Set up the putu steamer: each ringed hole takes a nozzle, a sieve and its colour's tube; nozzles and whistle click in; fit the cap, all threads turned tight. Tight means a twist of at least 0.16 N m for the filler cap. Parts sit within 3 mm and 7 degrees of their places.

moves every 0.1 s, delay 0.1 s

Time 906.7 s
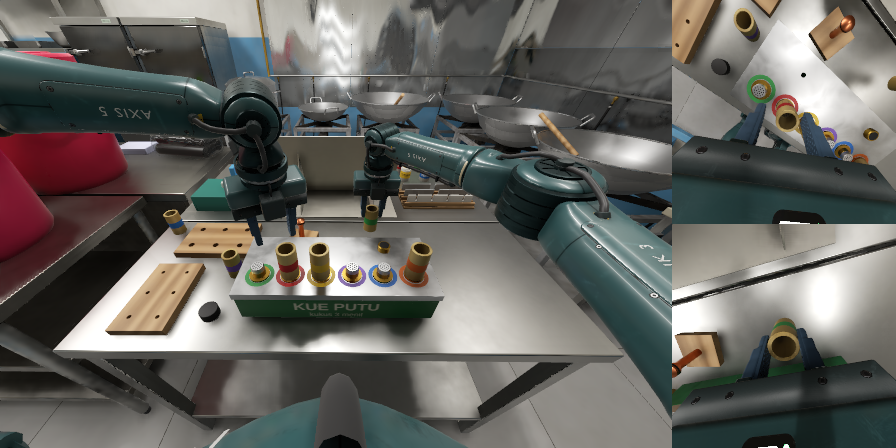C538 R523589381500599512600500498036e566534312 L469569333493599516591500543057e403506294 E501538

R473473478 L455503529504500502500
R471475476 L455505529504500503500
R470477475 L455509528504500503500
R470478475 L455510529505500502500
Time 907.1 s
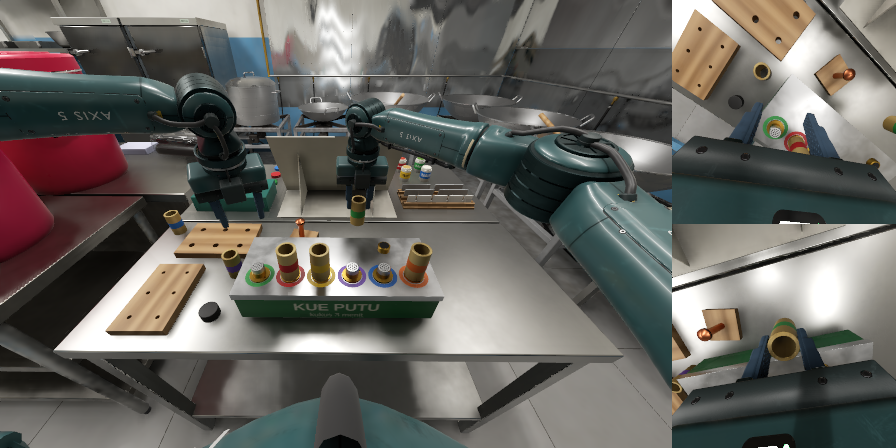C538 R511577371500599512600500498036e564528311 L449570346490597521591500542057e394511289 E501538

R469479475 L455511529505500502500
R468480474 L456511528505500502500e488509492
R469481475 L457512527504500502500
R469482474 L457511528504500502500
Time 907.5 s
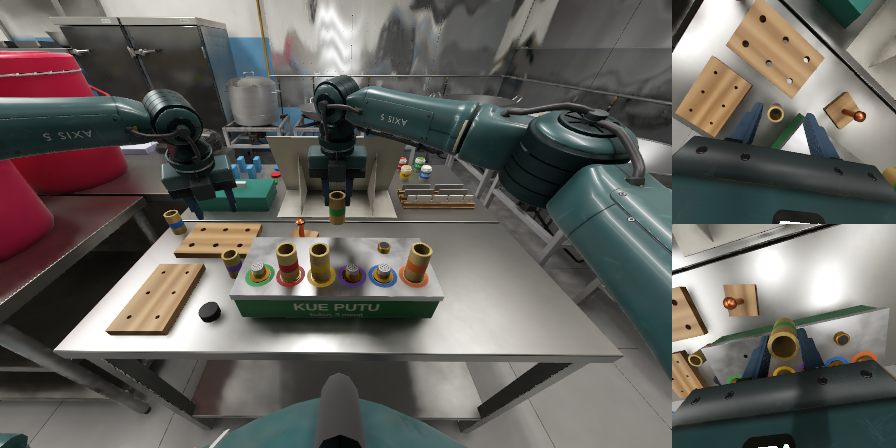C538 R499569361500599512600500498036e560523310 L432575357488596527591500542057e389515286 E501538

R468483474500500500500 L457513528504500503500
R468484474 L457513528505499503500
R467485473 L456513528505500502500
R467488472 L456513528505500502500
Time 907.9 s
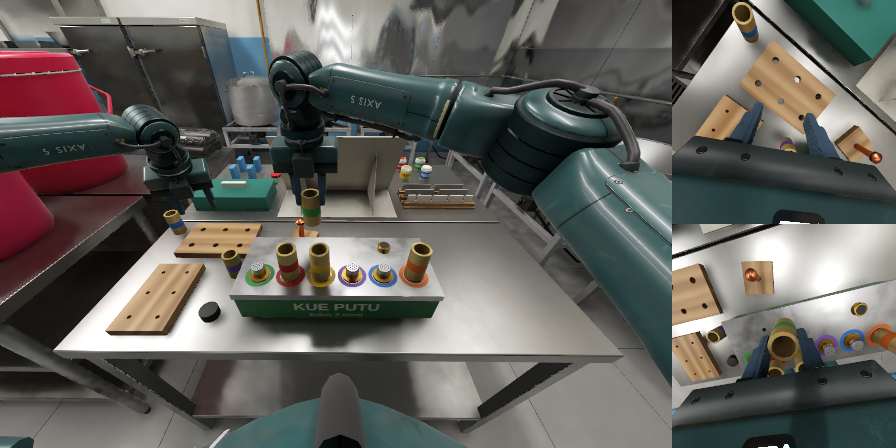C538 R484561348500599512600500498036e549518308 L411581371484593533590500543057e386522286 E501538

R467491473 L457513528505500502500
R466497473e474493492 L457512528505500502500
R466504472 L457512529505500502500
R470514475 L459512528505500502500
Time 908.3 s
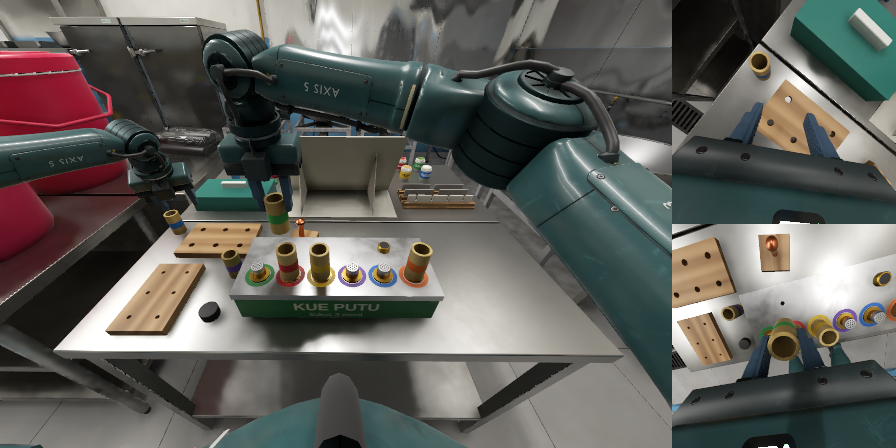C538 R469558336500599512600500498036e538515305 L391586383481590539591500542057e387527289 E501538

R478524482 L463511526505500502500
R487527489 L469511522504500502500
R494523495 L478511516504500501500
R498515498 L488508510503500501500
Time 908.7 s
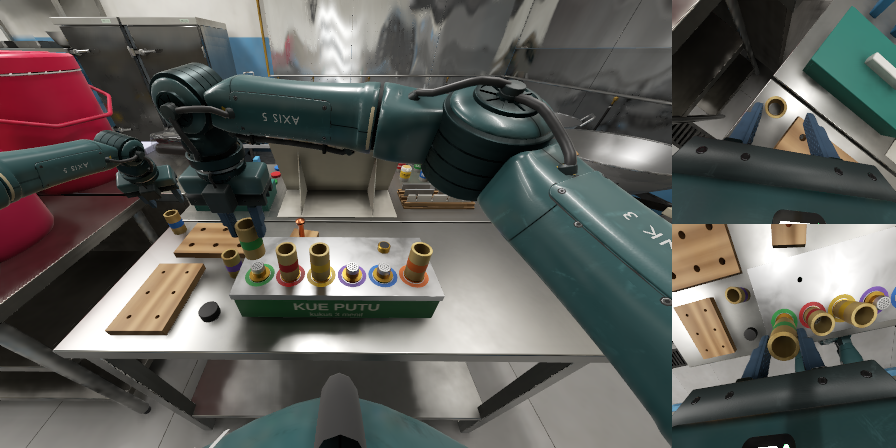C538 R461567329501599512600500498036e534518305 L377591392479587544591501542057e391532294 E501538

hold
L501500501501500500500
hold
hold
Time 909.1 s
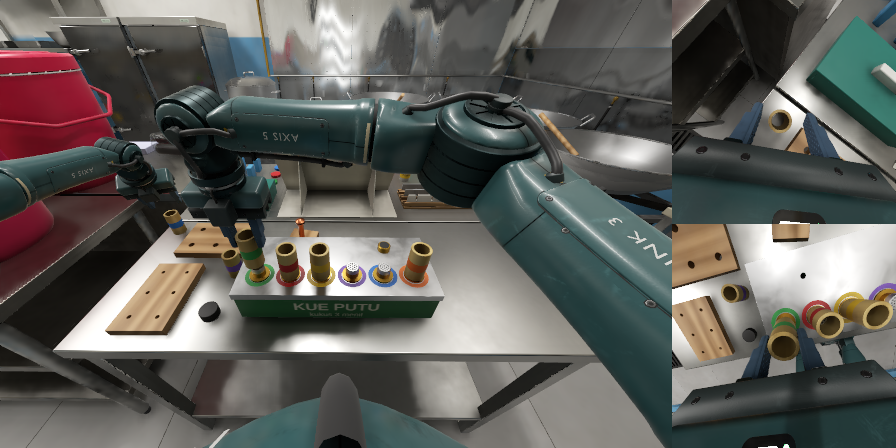C538 R460571329500599512600500498036e533520306 L373593395478586546591500542057e392535295 E501538

R501507501 L501509498
R502513501500499500500 L501517496e498501499
R501513501500497500500 L501522497e499505500
R500510500500494500500 L501520499500500500492e501507501
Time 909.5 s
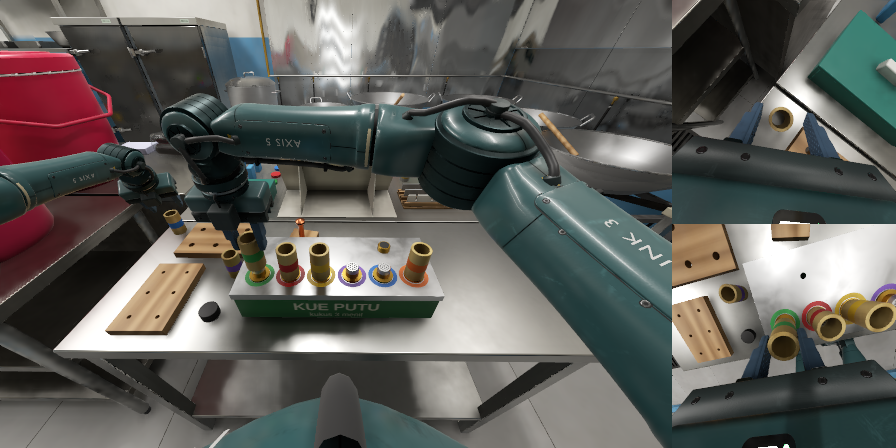C538 R460574329500599512600500498036e534521306 L374597394478586546591500542057e391535294 E501538

R500508500500488500500 L500518499
R500505500500484500500 L500513500
R500505500500482500500 L500509500
R500507500500482499500 L500505501500500500460
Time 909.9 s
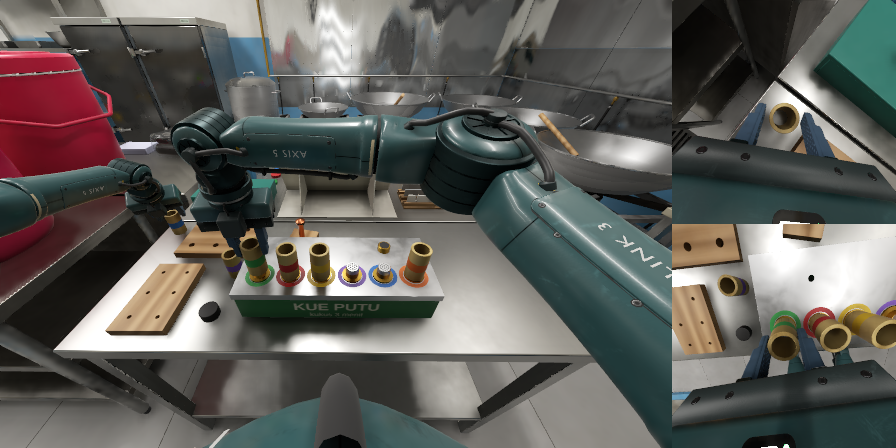C538 R460576329497599512598501518036e536524308 L374605393478586546591500543049e392539295 E501538

R500508500500483500500 L500502501500500500460
R500507500500485500500 L501500500500500500460
R500505500500490500500
hold
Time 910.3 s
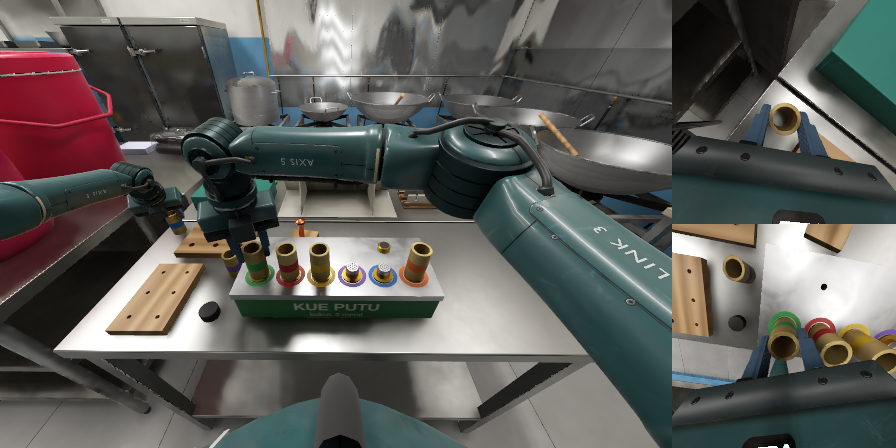C538 R460580329495599511591500541036e537526308 L374606393478586546590500543037e392539296 E501538

hold
hold
hold
R500502500500500500514
hold
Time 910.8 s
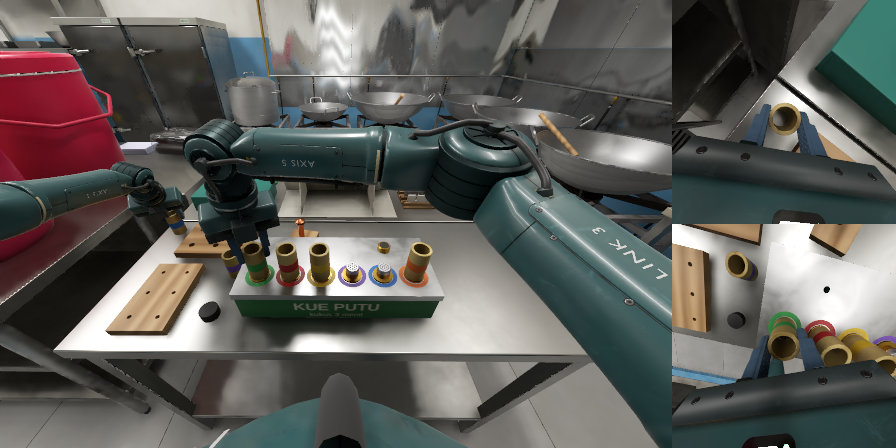C538 R460580329495599511591500542036e537526308 L374606393478586546590500543036e392539296 E501538

hold
hold
hold
R500500500
R500496500 L500494500
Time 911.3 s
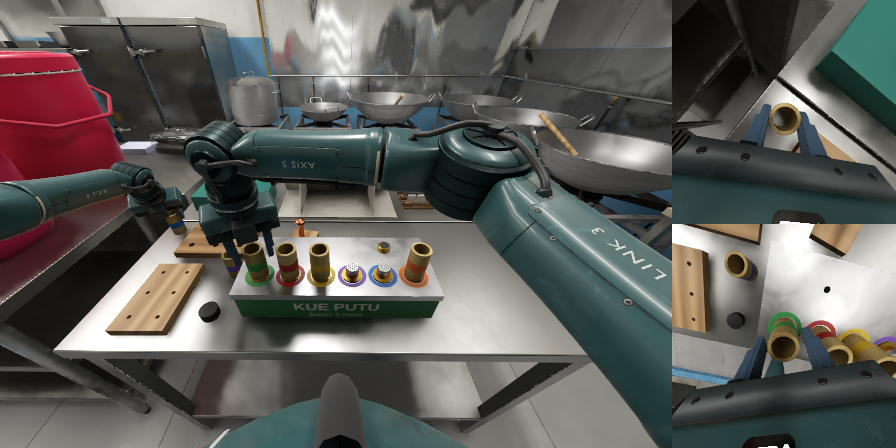C538 R460580329495599511591500542050e537526308 L374606393478586546590500543036e392539295 E501538

R500489500 L501485499
R503481499 L510476495
R509475497 L524473489500502500500
R519477495499500499500 L535474485500503500500
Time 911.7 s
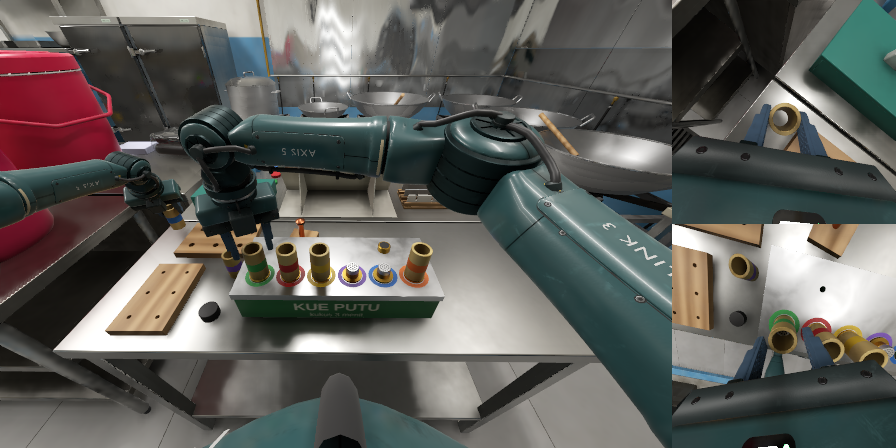C538 R462573328495599511591500542050e539522308 L379597391479586547591500541036e389533292 E501538

R530486492 L542478482500503500500
R537493490 L546480480500503500500
R539496489499500500500 L547481480500503500500
R539497489498500499500 L548482480499503500500
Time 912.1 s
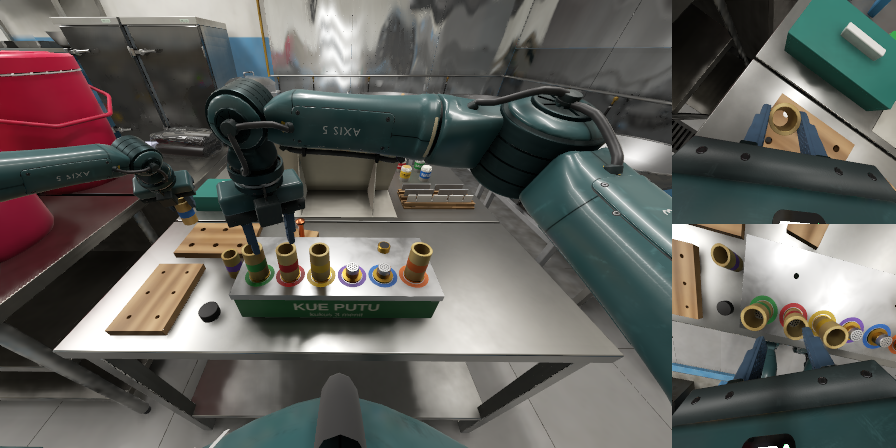C538 R475568325495599510591500542050e549520309 L396589384480585548593500538036e386527287 E501538

R539498489 L548483480499503500500
R539498489498500499500 L548483480500503500500e505484500
R539498489 L548483480500503500500
R540499489 L548484479499503500500
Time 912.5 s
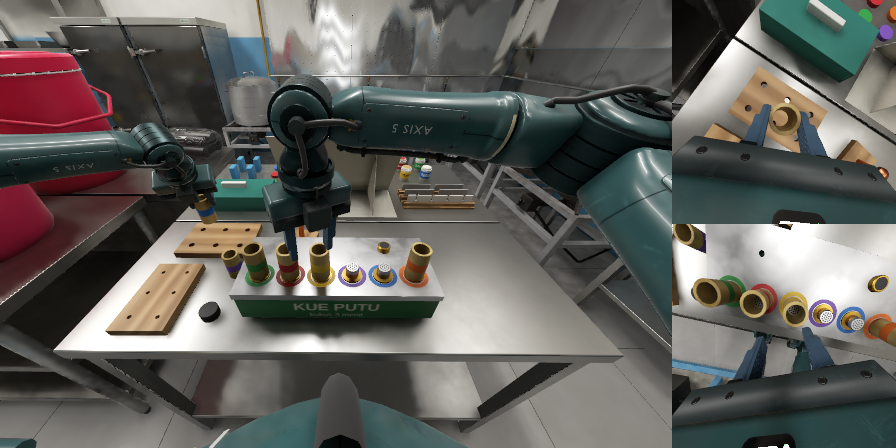C538 R494567319496600508591500542050e571520308 L419580374483585549594500533036e387520286 E501538

R540499489498500499500e539498490 L549484480499503499500
R539499489e535500489 L549484480500503500500
R538499490e536502487 L548484480500503500500
R539499490499501499500 L548485479
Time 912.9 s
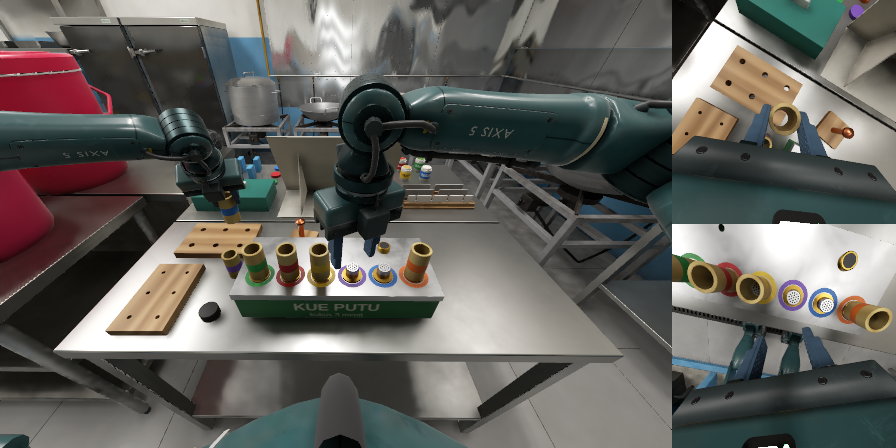C538 R511567315497600507591500542050e587520303 L440573365485585550596500529036e392514289 E501538

R539499489 L549484479500503500500
R539499489498500499500 L549485480500504500500
R539500489 L549486480e527482511
R539500489 L549486480499503500500e530481510
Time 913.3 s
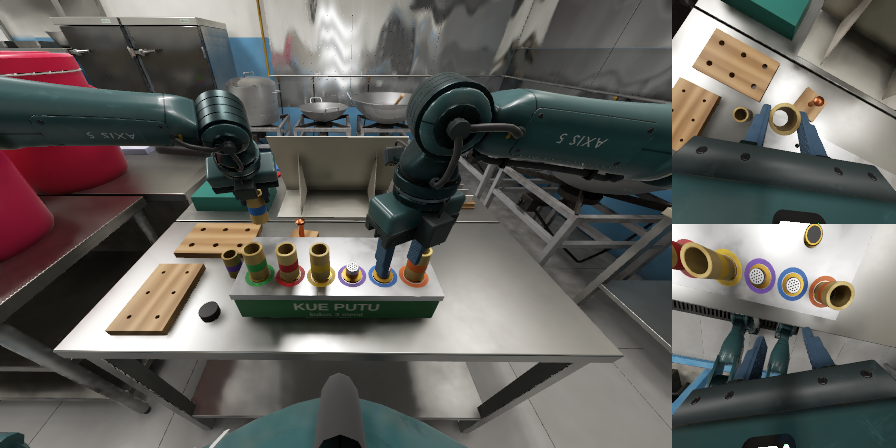C538 R526567311498600505591500542050e599522297 L459567357487585550597500525036e400509293 E501538

R539500489499500499500 L549486479500504500500
R539500489498500499500 L549487479500503500500
R539500489 L549488479500503499500
R539501489499500499500 L549489479500503499500
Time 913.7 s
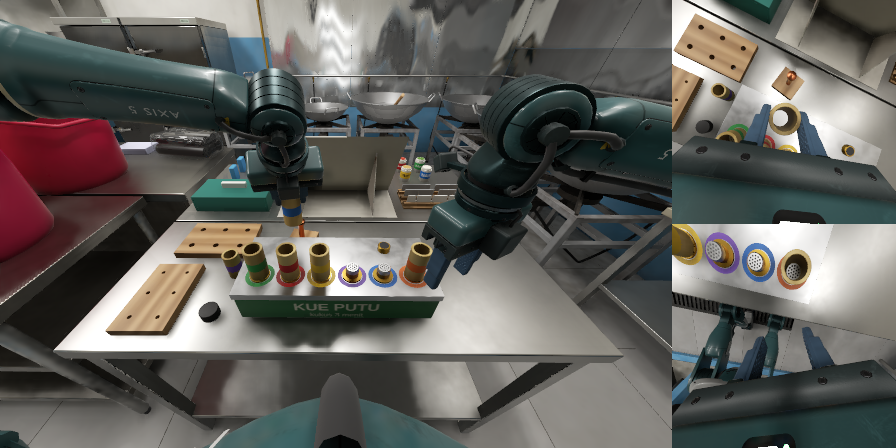C538 R545567305498600503591500542050e617527282 L483560347490586551598500520036e418500298 E501538

R539501489499500499500e525508465 L549490479500503500500
R539502489498500499500e524507462 L549492479500503500500
R539502489 L551494479500503500500
R537503490499500499500 L550499479500503500500e545494500
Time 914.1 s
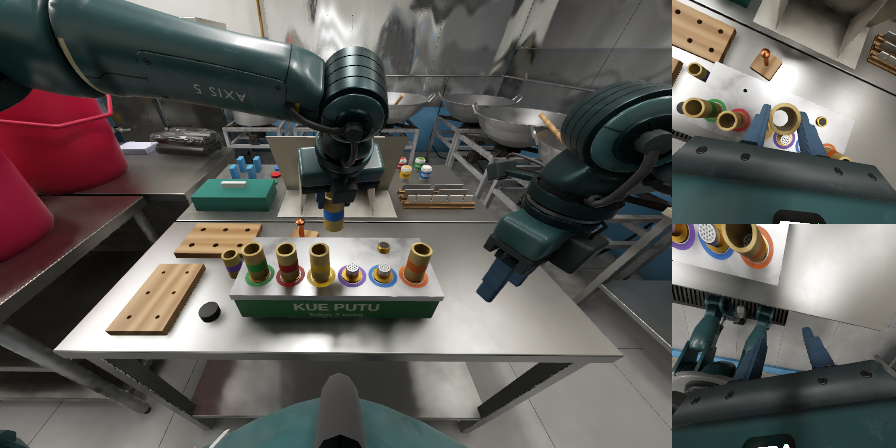C538 R563567300499600502591500542050e628531266 L505557337491586551599500516036e436497300 E501538

R535504491499500499500 L549507479500503500500e545498499
R529506492499500499500 L542517483500503499500e540505502
R520507494499500499500 L531529488500503499500e530511505
R511506497 L518534493500503500500
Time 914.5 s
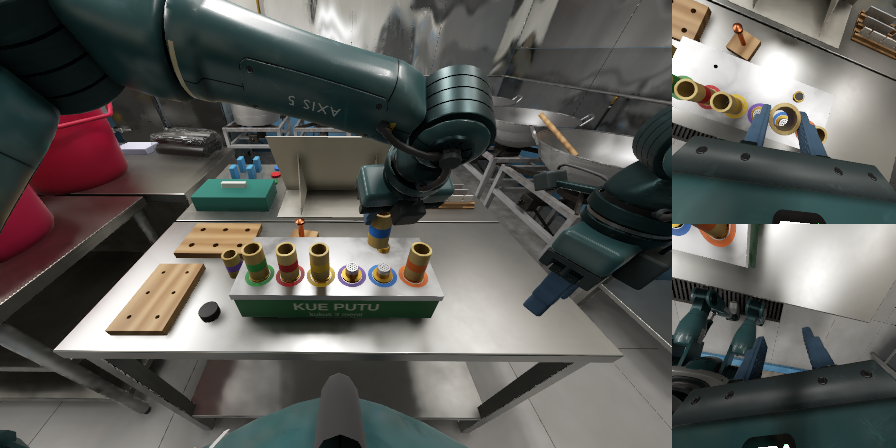C538 R574569297499600501591500542050e632534255 L522562330493586551599500513036e450497300 E501538

R504503499 L508528497500503500500
R501501500 L502518499
L500508499
L500502500500501500500
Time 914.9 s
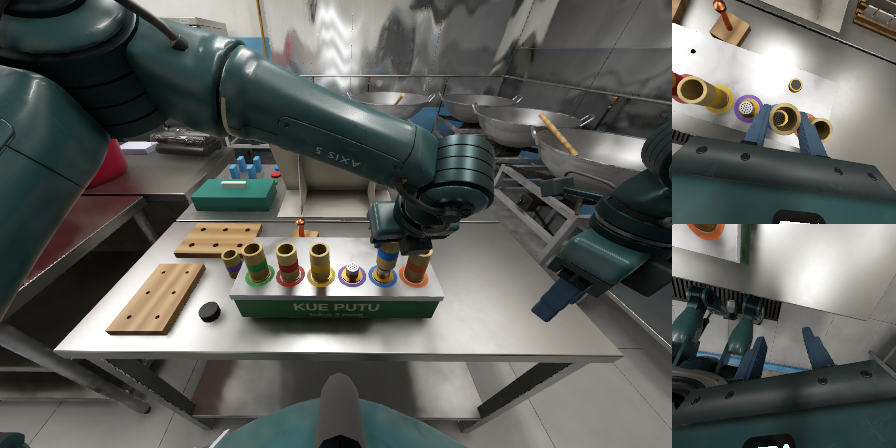C538 R576571296500600500591500542050e633536251 L525572329495586551600500510036e456502302 E501538

hold
hold
L499504501
L499510501
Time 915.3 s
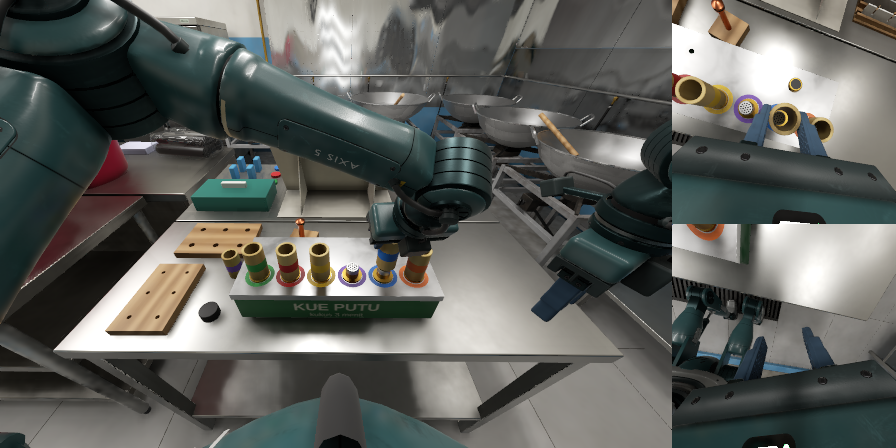C538 R576571297500600500591500542050e633536251 L525572329495586551600500509036e456502302 E501538

L499512500500503500500
L500510499500506500500
L500506500500511500500
L501505500500516500500
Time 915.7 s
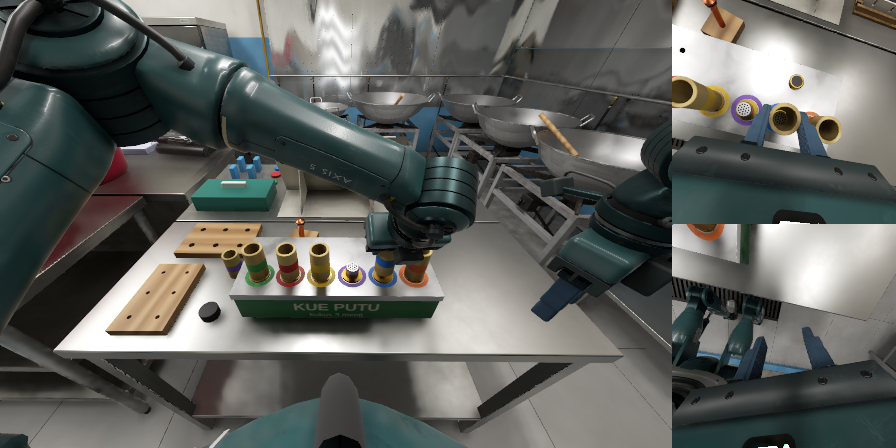C538 R576571297500600500591500542050e633536251 L525577329499586552600500502036e456504304 E501538

L501504500500518500500
L501504500500518500500
L501506500500517500500
L500508500500515500500
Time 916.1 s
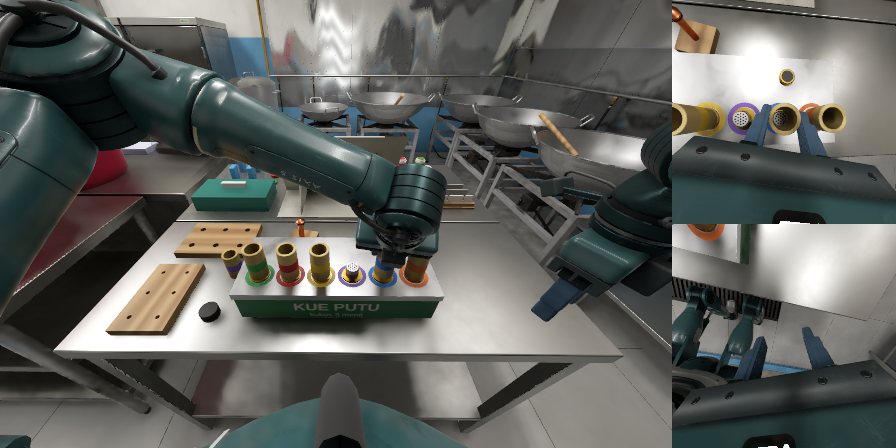C538 R576571297500600500591500542050e633536251 L525579329514586550596500473036e447506306 E501538

L500505500500510500500
hold
hold
L500501500500500500513
hold
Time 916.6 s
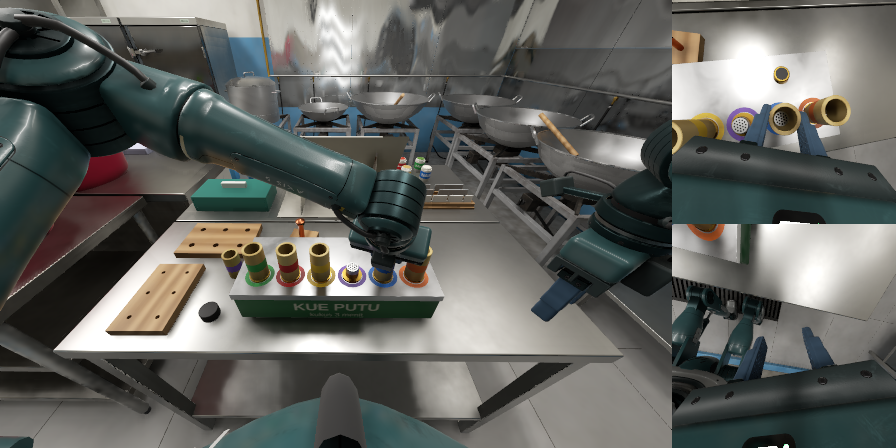C538 R576571297500600500591500542050e633536251 L525581329519585548593500464036e445507307 E501538

hold
hold
hold
hold
L500498500
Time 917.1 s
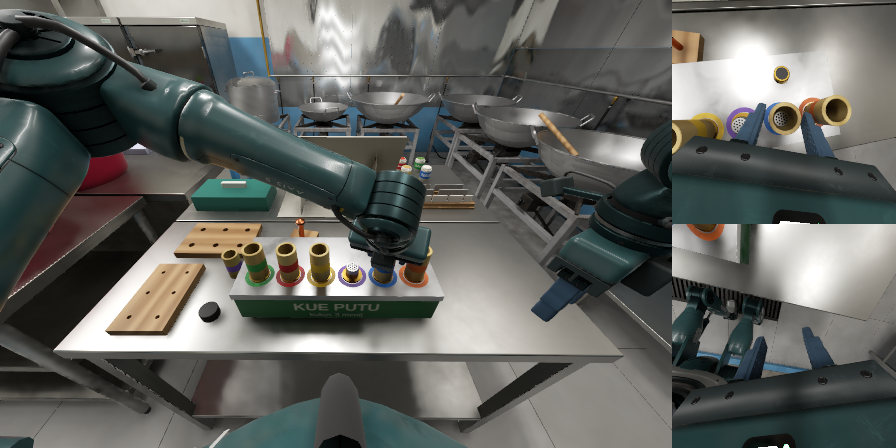C538 R576571297500600500591500542050e633536251 L525581329519586548593500464049e445507307 E501538

L500489500
L499479501499499501500
L493469501497498502500
L485464502495496502508
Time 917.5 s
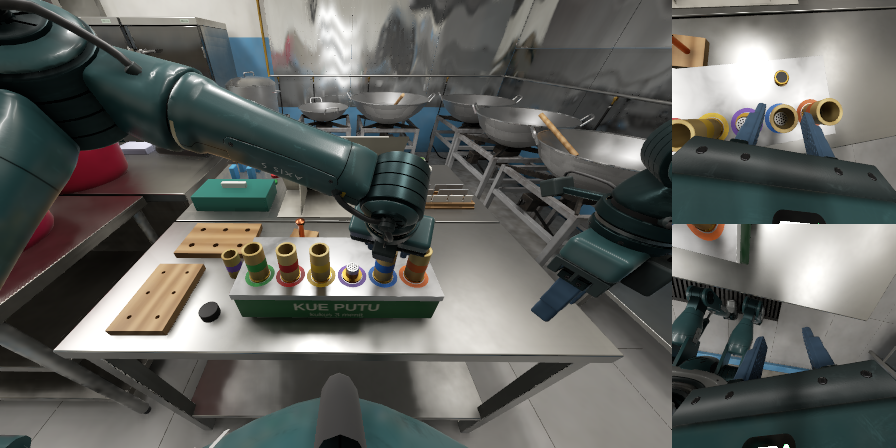C538 R576571297500600500591500542050e633536251 L524573329517587547594500465049e443504305 E501538

L469471506493495502500
L456483510492495502500e461495493
L449495512493495502500
L447503512493495502500
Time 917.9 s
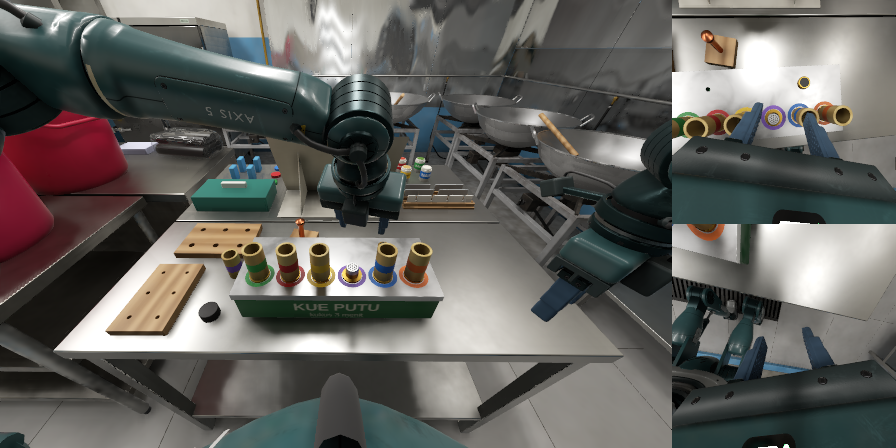C538 R576571297500600500591500542050e633536251 L510564332512591540596500472057e432501303 E501538

L447508512493496502500
L448510512493496502500
L449512512492495502500e466512490
L449514512492495502500
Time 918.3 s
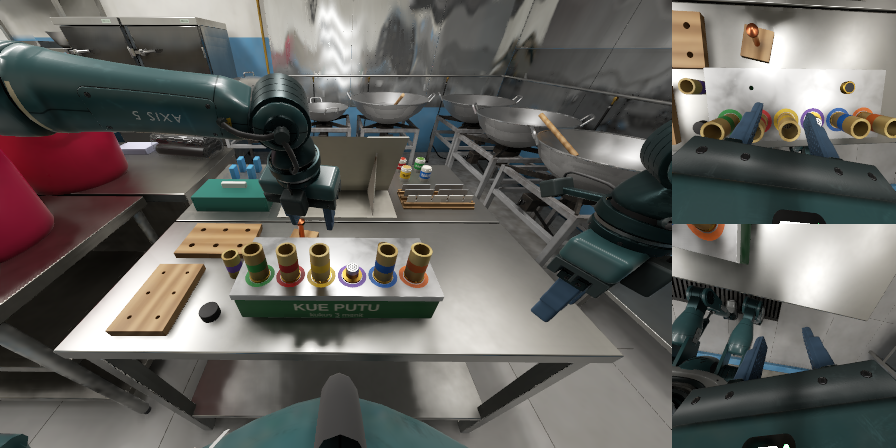C538 R576571296500600500591500542050e633536251 L484568338507596529598499479057e410507298 E501538

L450514512493495502500
L449516511493495502500
L450516511493495502500
L450517512493495501500e478513488
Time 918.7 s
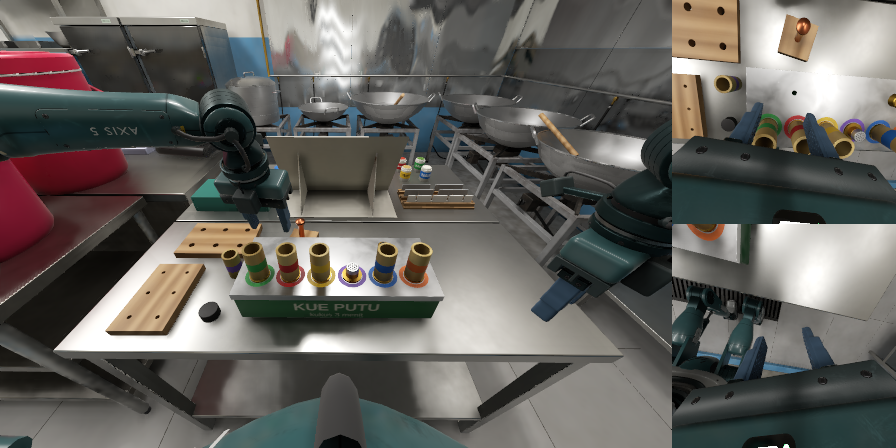C538 R576571297500600500591500542050e633536251 L462575343503598518599500486057e397515293 E501538

L452520511493495501500e482511489
L453521511493495501500
L459524509493495501500
L466527507493495501500
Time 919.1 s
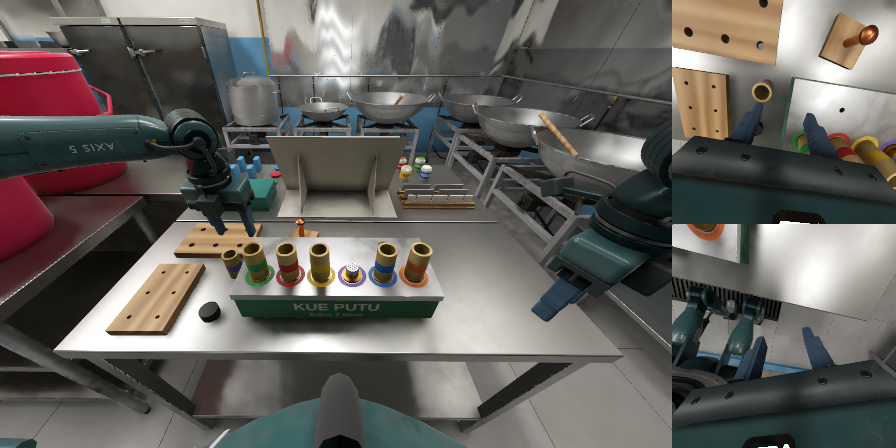C538 R576571297500600500591500542050e633536251 L442585348501600508600499494057e390520290 E501538

L478525505493496501500
L489520502495497500500
L497512500498498500500
hold
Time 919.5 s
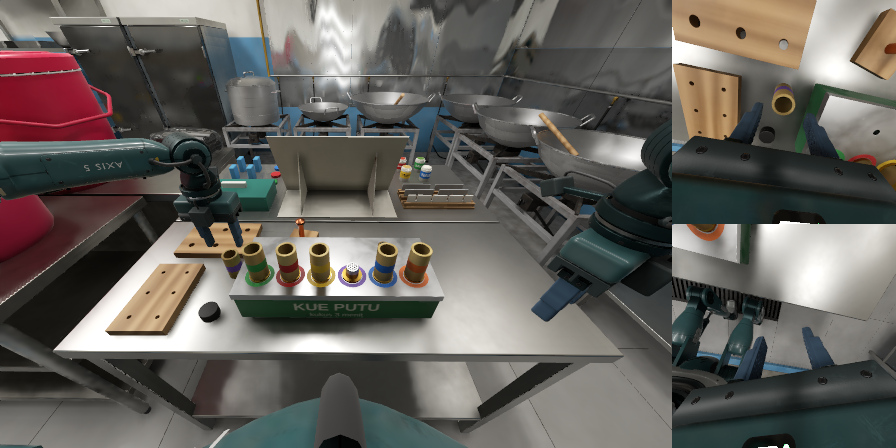C538 R576571297500600500591500542050e633536251 L435593349500600500600500498057e389525291 E501538

hold
hold
hold
L500508500
L500517500
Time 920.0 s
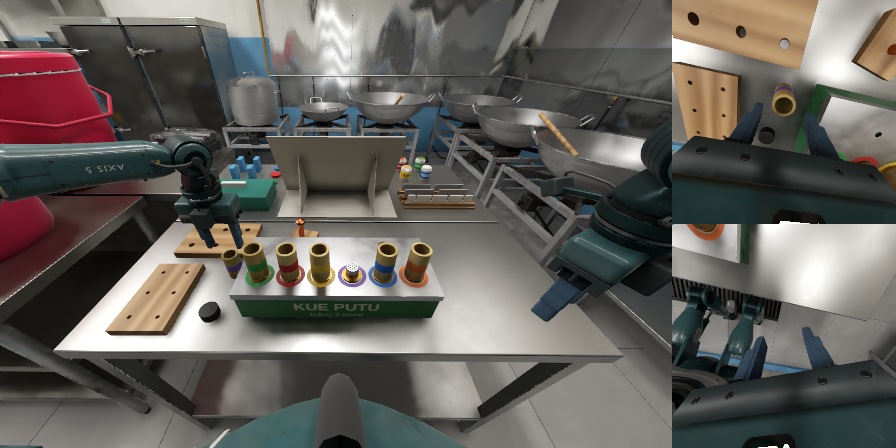C538 R576571297500600500591500542050e633536251 L436595349500600500600500499057e389525291 E501538

L500522500
L500521500500500500492
L500517500
L500513500
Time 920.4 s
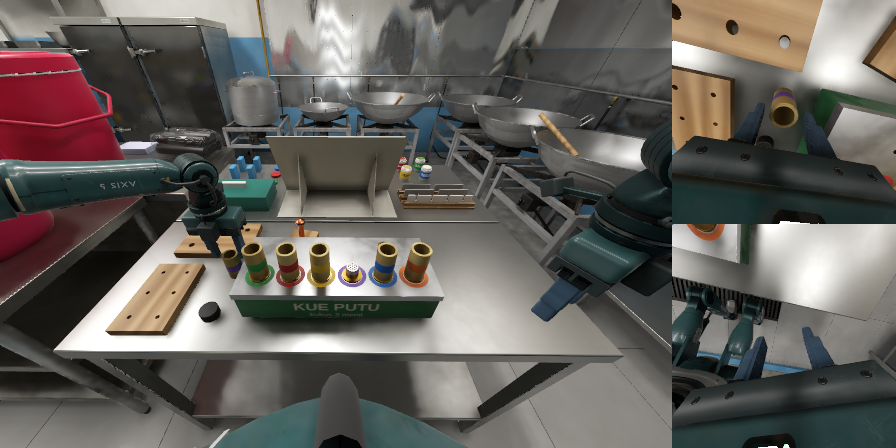C538 R576571297500600500591500542050e633536251 L436603349500600500600500499049e390529292 E501538

L500508500
L500504500
L500502500
hold
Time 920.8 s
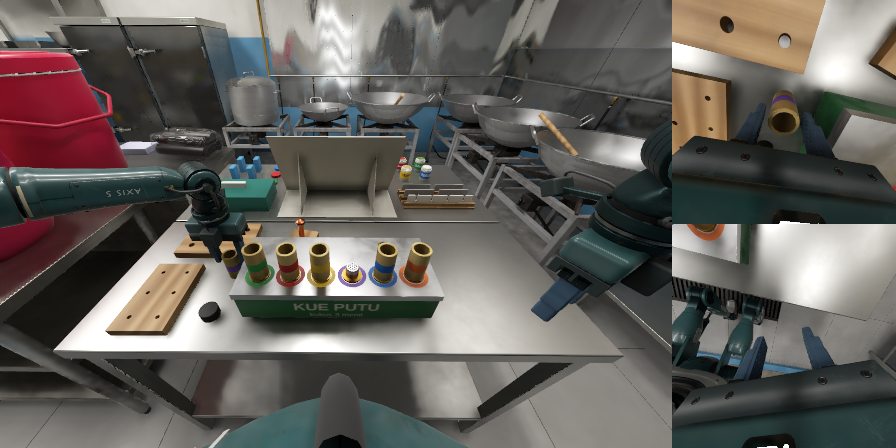C538 R576571297500600500591500542050e633536251 L436606349500600500600500499049e390530292 E501538

hold
L500499500500500500460
L500499500500500500460
L500500500500500500460
L500500500500500500461
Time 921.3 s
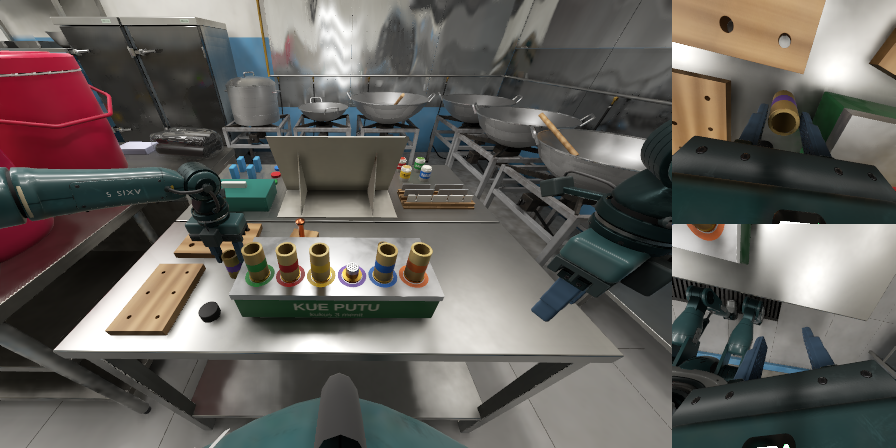C538 R576571297500600500591500542050e633536251 L436606349500600500600500499038e390530292 E501538

hold
hold
L500499500
L500490500e501492499
L500479500
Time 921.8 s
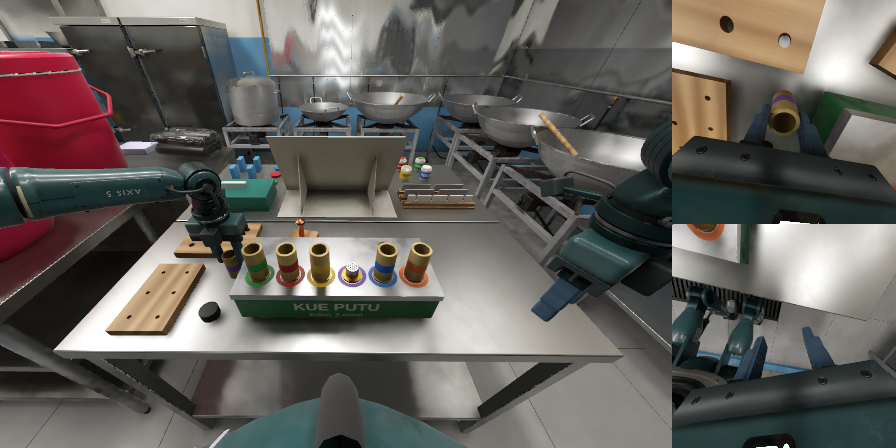C538 R576571296500600500591500542050e633536251 L436605348500600500600500499037e390530292 E501538

L502466499
L504458498
L508452497
L513451496
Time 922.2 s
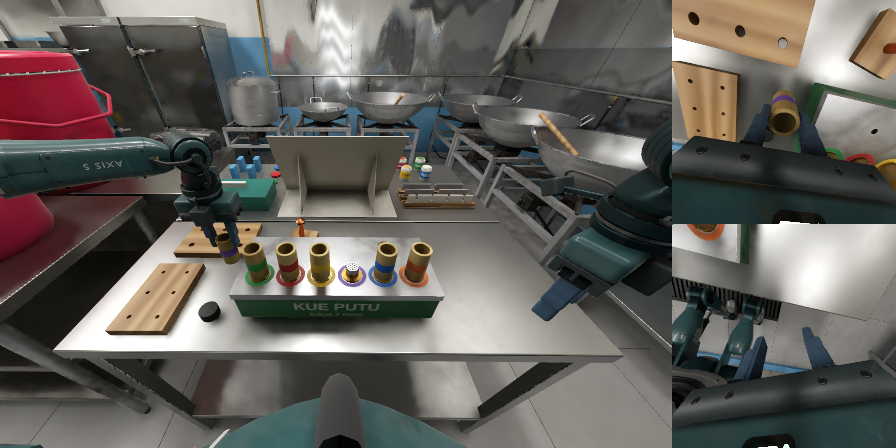C538 R576570297500600500591500542050e633536251 L437586348500600501600500499037e390522290 E501538

L520453494e511478502
L526456492e514478504
L532460490e517479506
L537466489499500500500e521479507
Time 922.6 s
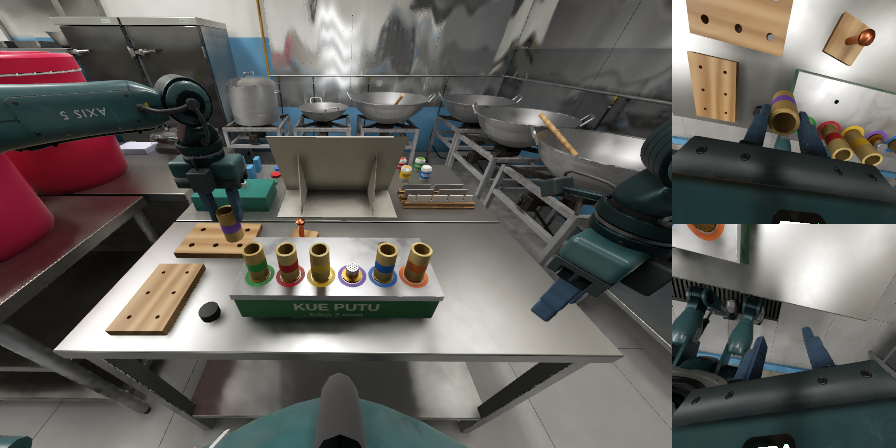C538 R576571297500600500591500542050e633536251 L448567345500600501600500499037e395513291 E501538

L541472488
L544476488
L545480487
L547483487
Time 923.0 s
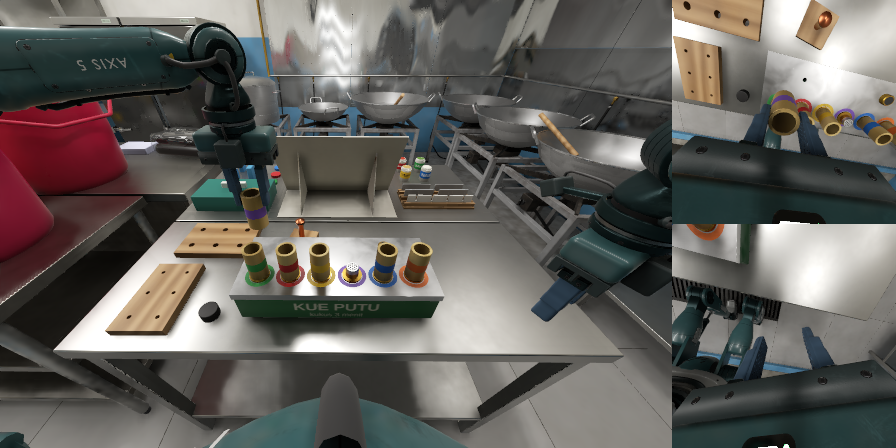C538 R576571297500600500591500542050e633536251 L467556339500600500600500499037e407505295 E501538

L549487486e533486509
L550491486e535486508
L550497486e536490508
L549504486
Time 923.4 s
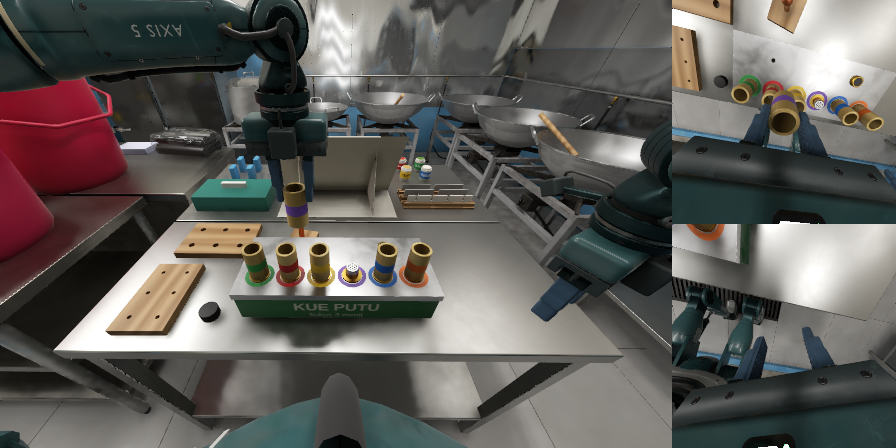C538 R576571297500600500591500542050e633536251 L489552333500600500600500499037e422500299 E501538

L546514487
L541524489
L530533492
L519538495
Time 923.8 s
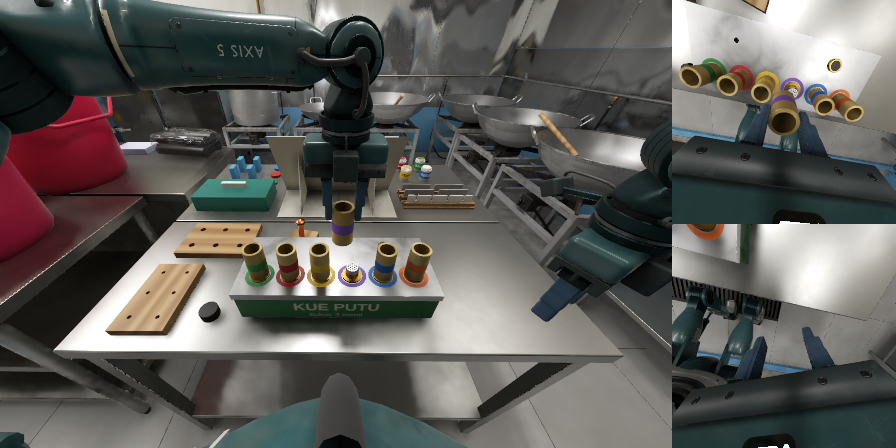C538 R576571297500600500591500542050e633536251 L506562328500600500600500499037e436502304 E501538

L509533497e508509506
L503524499
L500511500
hold
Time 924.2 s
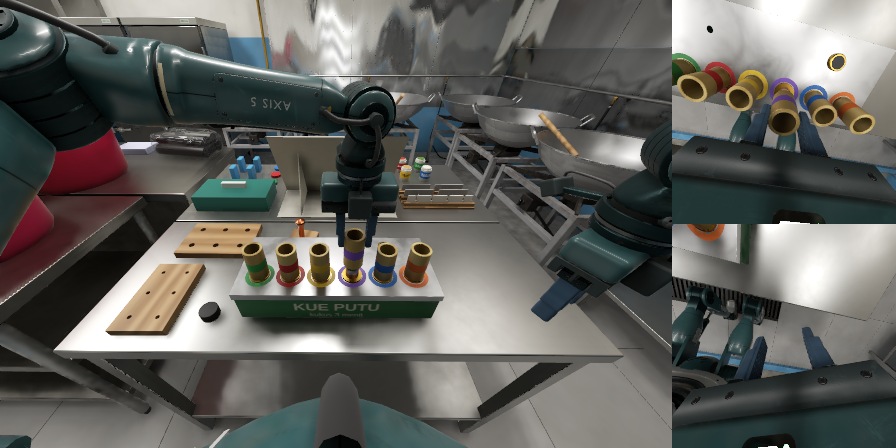C538 R576571297500600500591500542050e633536251 L509572327500600499600500499037e438506306 E501538

L500500500
hold
L500500500
hold
L500503501
L500508501
L500511501500502500500
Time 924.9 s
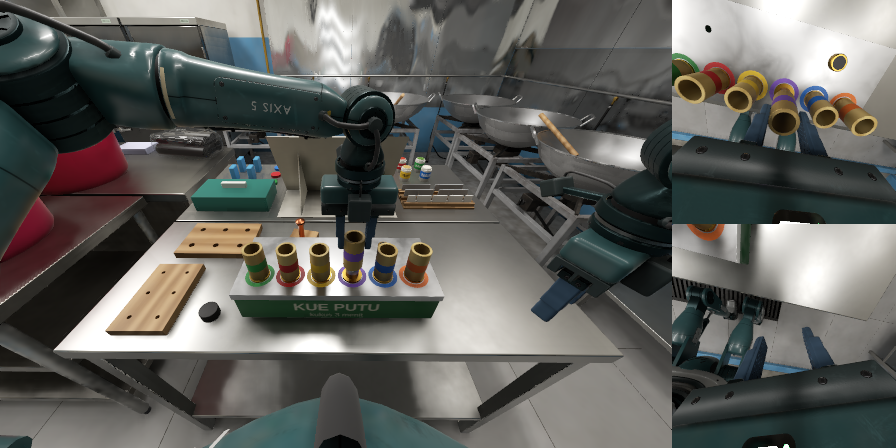C538 R576571297500600500591500542050e633536251 L509573328500600500600500499037e438507306 E501538

L500511500500504500500
L500509500500509500500
L500506501500514500500
L500504500500517500500
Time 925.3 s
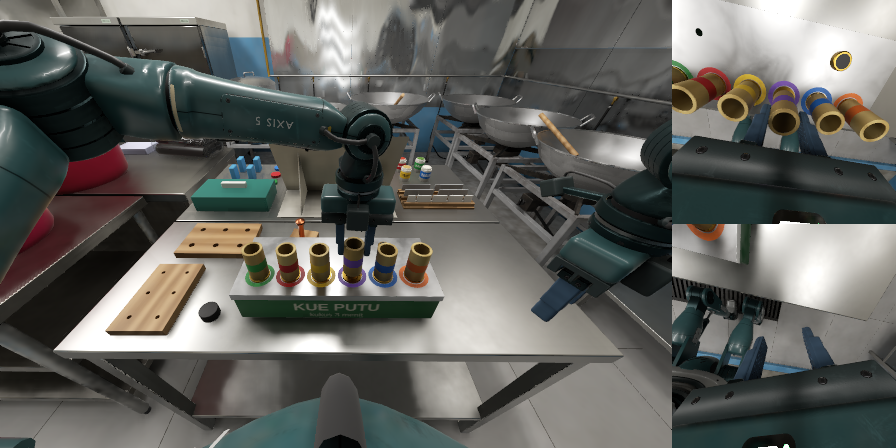C538 R576571297500600500591500542050e633536251 L509578328500600500599500488037e438509308 E501538

L500504500500518500500
L500505500500518500500
L500507500500517501500
L500507500500512501500
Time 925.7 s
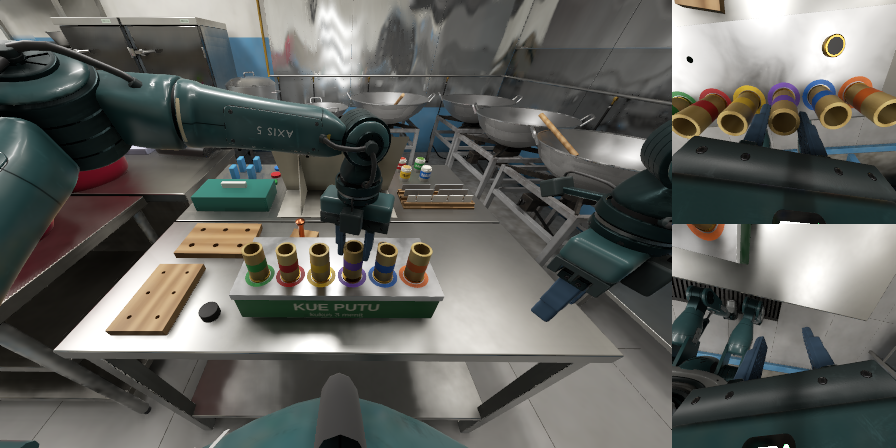C538 R576571297500600500591500542050e633536251 L509580328500600500593500462037e437512309 E501538

L500504500500506500500
hold
hold
L500502500500499500513
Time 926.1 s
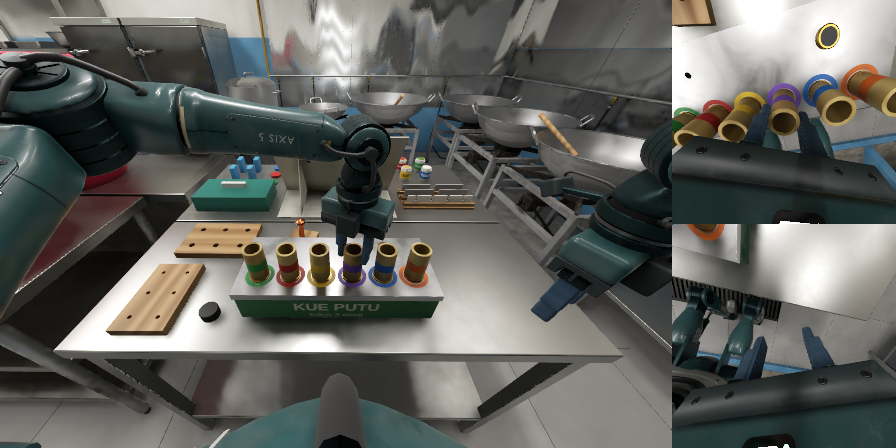C538 R576571297500600500591500542050e633536251 L509581328500600500589500454037e437513309 E501538

hold
hold
hold
L500498500
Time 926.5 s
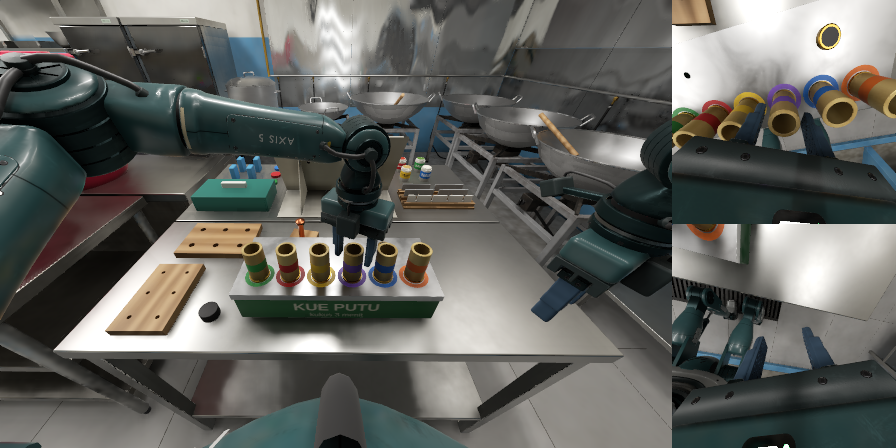C538 R576571296500600500591500542050e633536251 L509581328500600500589500455050e437513309 E501538

L500490500
L499480501e499488495
L495471507500496500500
L490468515500492500494
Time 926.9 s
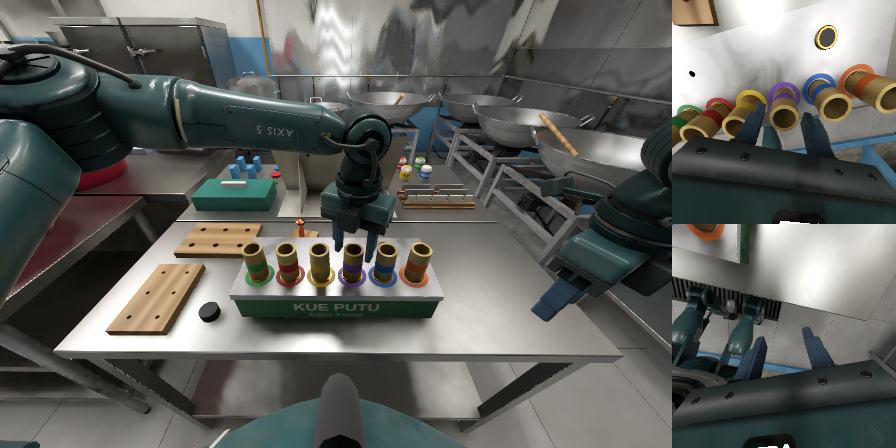C538 R576571297500600500591500542050e633536251 L508575328500600500590500456050e437509307 E501538

L482481528500490500500
L474497539500489500500
L471509543500489500500
L472514542500490500500
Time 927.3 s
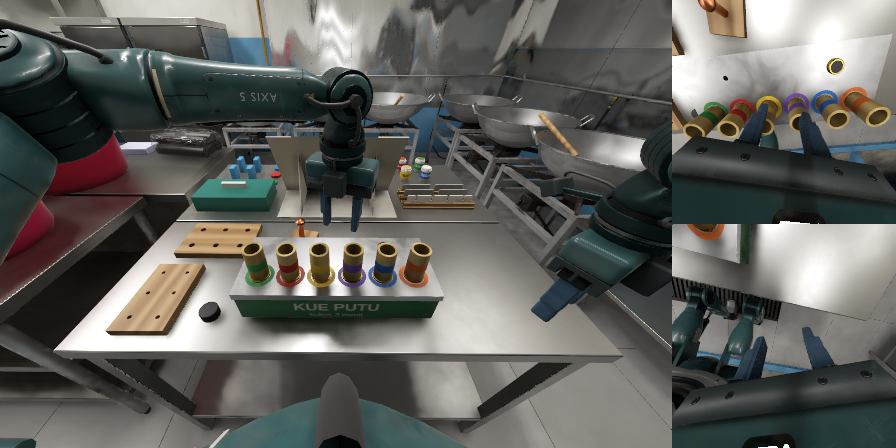C538 R576571297500600500591500542050e633536251 L500569342500600500595500470044e433511308 E501538

L472517542500490500500
L473519541500490500500e500514505
L473520541501490500500
L474520540501490500500
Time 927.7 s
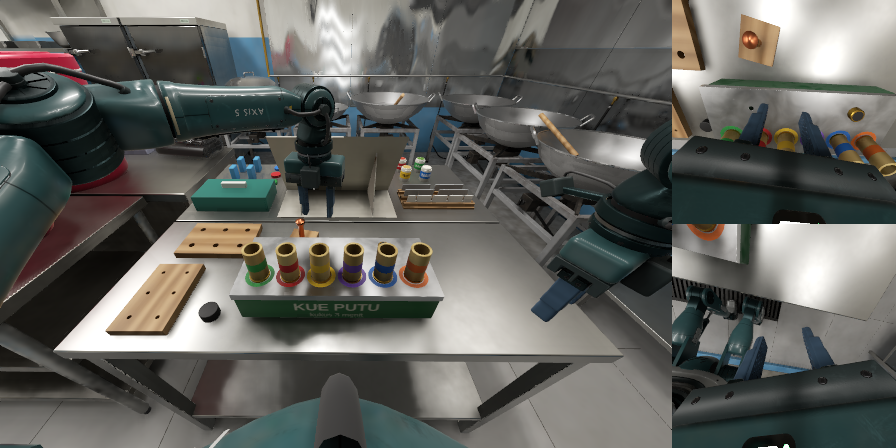C538 R576571296500600500591500542050e633536251 L489576358500600499599500483044e432516310 E501538

L476520538501490500500
L478519535501490500500
L484516525500491500500
L490513515500493500500
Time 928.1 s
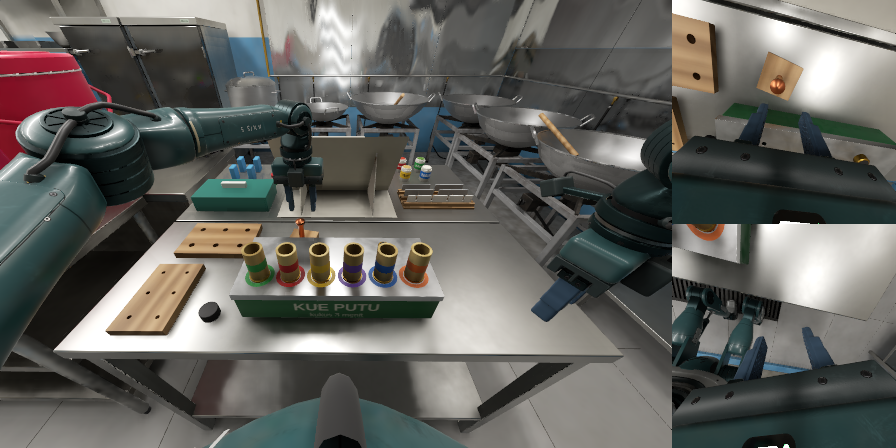C538 R576571296500600500591500542050e633536251 L477586376500600499600500501044e437527313 E501538

L496508507501496501500
L499503503
hold
hold
